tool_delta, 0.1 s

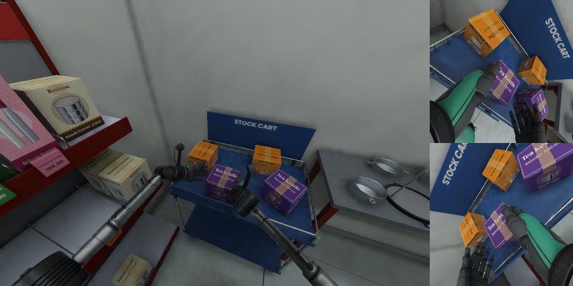R 41 511 409, -66 32 68, 70 59 40, 30, tips 55 104 74, 26 143 97, 4 153 102, -18 145 98, -40 123 85. L -9 511 428, 95 32 -3, 18 -59 -79, 30, tips 56 -104 75, 27 -144 97, 5 -153 102, -17 -145 97, -39 -121 88. Base. Head 0 36. Camera 1427, 0 61 79, 100 0 0

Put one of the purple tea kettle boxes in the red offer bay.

R494522512500500500501t501500500i500500501m500500500r500500500l500500500 L494478513500500500501t500500500m500500500r500500500l500498497 B500500500
